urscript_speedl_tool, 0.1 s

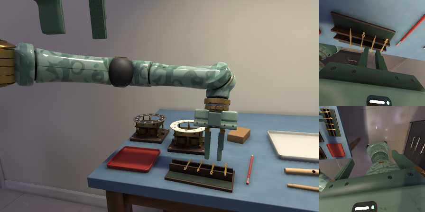R -96 -30 288, 0 100 0, -12 0 -99, 110. L 134 282 540, -13 94 -32, 94 1 -34, 20. Camera 352, -1 25 97, 100 4 0

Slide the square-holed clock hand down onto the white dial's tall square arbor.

speedl(in_tool([0.000, 0.000, 0.000, 0.00, 0.00, 0.00]), a=5) # right
rq_move(0) # right
speedl(in_tool([0.000, 0.002, 0.007, 0.00, 0.00, 0.00]), a=5) # left
rq_move(208) # left
